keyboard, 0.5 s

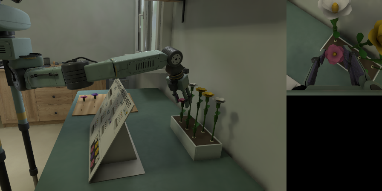R 194 293 833, 33 88 34, 72 0 -69, 48. Base. Camera 465, 1 31 95, 100 -2 0

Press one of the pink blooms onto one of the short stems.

> f4 x9
